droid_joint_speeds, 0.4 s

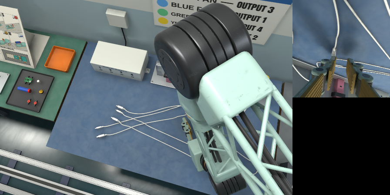R joints 47 75 137 10 -78 7, 439 -523 46, 35 -63 -69, 87 49 -1, 27. Torso joints 352. Base. Camera 480 -255 1060, 15 -31 -94, -97 -21 -9

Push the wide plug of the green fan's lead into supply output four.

[0.01, 0.01, -0.01, -0.01, 0.00, 0.00, 0.84, 0.000, 0.000, 0.000, 0.000]
